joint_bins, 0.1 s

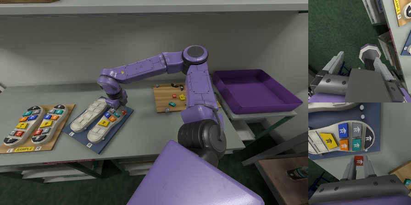R joints 124 60 55 115 74 96 8, 453 -260 933, -1 -1 -100, 20 -98 1, 24. L joints 152 52 44 92 -16 -120 69, 484 332 1131, 0 0 -100, 0 -100 0, 94. Torso joints 703. Base. Head -54 48. Camera 96 -64 1417, 39 -54 -75, -81 -59 0

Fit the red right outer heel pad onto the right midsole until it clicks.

120 111 135 116 132 126 129 0 128 128 128 128 128 128 128 255 128 128 128 128 128 128
